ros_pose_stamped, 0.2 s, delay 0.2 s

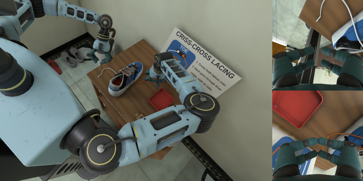R 520 -145 96, 9 7 -99, -59 81 0, 0, tips 19 -7 108, 19 7 108, -19 8 109, -19 -8 109. L 362 136 146, -55 -19 -81, 50 -85 -14, 14, tips 19 15 109, 19 -15 110, -19 -15 110, -19 15 110. Base. Camera 87 -280 820, 38 21 -90, 63 -77 9
right_pose: {position: {x: 0.5198, y: -0.1449, z: 0.0961}, orientation: {x: -0.310, y: 0.949, z: 0.018, w: 0.054}}
right_gripper: {position: 0.0000}
right_thumb: {thumb_x: 0.0186, thumb_y: -0.0068, thumb_z: 0.1083}
right_index: {index_x: 0.0186, index_y: 0.0069, index_z: 0.1084}
right_middle: {middle_x: -0.0186, middle_y: 0.0083, middle_z: 0.1090}
right_ring: {ring_x: -0.0186, ring_y: -0.0084, ring_z: 0.1089}
left_pose: {position: {x: 0.3622, y: 0.1358, z: 0.1456}, orientation: {x: 0.912, y: 0.272, z: -0.307, w: 0.013}}
left_gripper: {position: 0.0140}
left_thumb: {thumb_x: 0.0186, thumb_y: 0.0151, thumb_z: 0.1089}
left_index: {index_x: 0.0186, index_y: -0.0150, index_z: 0.1095}
left_middle: {middle_x: -0.0186, middle_y: -0.0152, middle_z: 0.1096}
left_ring: {ring_x: -0.0186, ring_y: 0.0153, ring_z: 0.1096}
base: {forward: 0.0000, left: 0.0000, turn_left: 0.000}

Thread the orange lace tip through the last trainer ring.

right_pose: {position: {x: 0.4715, y: -0.1066, z: 0.0260}, orientation: {x: -0.302, y: 0.953, z: 0.011, w: 0.032}}
right_thumb: {thumb_x: 0.0186, thumb_y: -0.0056, thumb_z: 0.1073}
right_index: {index_x: 0.0186, index_y: 0.0057, index_z: 0.1070}
right_middle: {middle_x: -0.0186, middle_y: 0.0063, middle_z: 0.1074}
right_ring: {ring_x: -0.0186, ring_y: -0.0062, ring_z: 0.1072}
left_pose: {position: {x: 0.3452, y: 0.1546, z: 0.0833}, orientation: {x: 0.958, y: 0.057, z: -0.281, w: -0.007}}
left_gripper: {position: 0.0141}
left_thumb: {thumb_x: 0.0186, thumb_y: 0.0152, thumb_z: 0.1092}
left_index: {index_x: 0.0186, index_y: -0.0151, index_z: 0.1094}
left_middle: {middle_x: -0.0186, middle_y: -0.0153, middle_z: 0.1095}
left_ring: {ring_x: -0.0186, ring_y: 0.0153, ring_z: 0.1095}
